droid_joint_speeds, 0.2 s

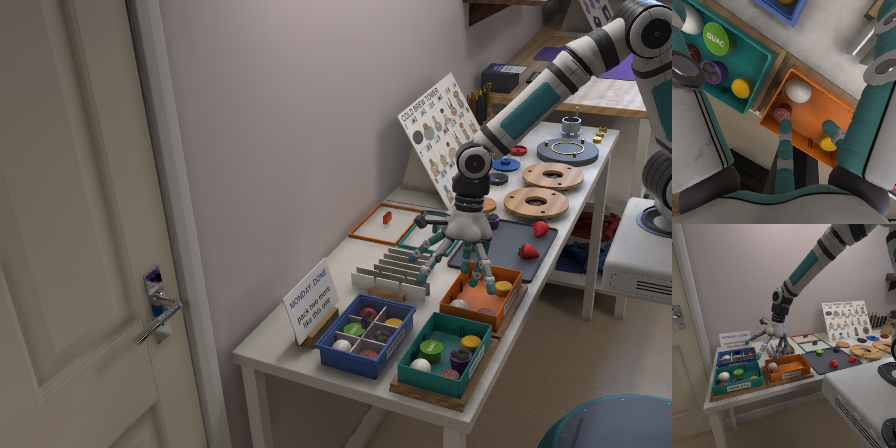R joints -34 14 118 18 41 136, 434 311 119, 0 24 -97, -42 -88 -22, 122, tips 0 -119 127, 112 -36 129, 37 51 146, -12 22 156, -112 -36 129. Torso joints 584. Base. Camera -2 1631 988, 43 -77 -47, -89 -46 -6

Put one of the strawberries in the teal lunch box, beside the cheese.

[0.16, -0.13, 0.18, 0.10, -0.03, -0.06, 0.23, 0.000, 0.000, 0.000, 0.000, 0.000, 0.000, 0.000, 0.000, 0.000, 0.000, 0.000, 0.000, 0.000, 0.000, 0.000, 0.000, 0.000, 0.000, 0.00]
